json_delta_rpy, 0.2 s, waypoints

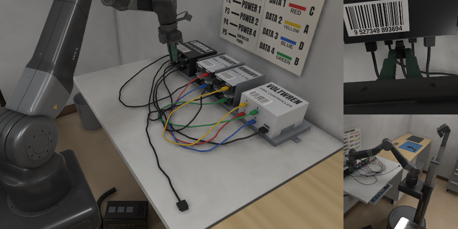R 666 342 92, 16 0 -99, 0 -100 0, 15. Base. Camera 114 -567 575, 41 69 -59, 86 -51 1

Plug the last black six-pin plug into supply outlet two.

{"arm": {"position": {"x": 2.0, "y": -0.4, "z": -2.4}, "rotation": {"roll": 0.0, "pitch": -0.1, "yaw": 0.1}, "grip": 0.00}, "base": {"forward": -0.1, "left": 0.0, "turn_left": 0.0}}
